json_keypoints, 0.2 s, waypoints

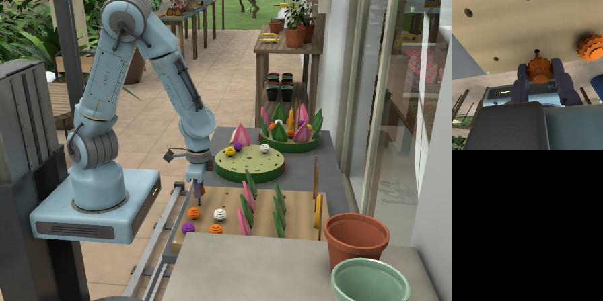R 360 1 49, 1 0 -100, 0 -100 0, 31. Base. Camera 576 -1049 629, -12 91 -40, 99 13 -1
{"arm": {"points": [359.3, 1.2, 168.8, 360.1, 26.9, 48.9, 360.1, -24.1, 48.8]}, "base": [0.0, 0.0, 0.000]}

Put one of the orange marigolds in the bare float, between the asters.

{"arm": {"points": [359.5, 1.1, 175.5, 360.1, 25.6, 55.5, 360.2, -22.9, 55.4]}, "base": [0.0, 0.1, 0.000]}
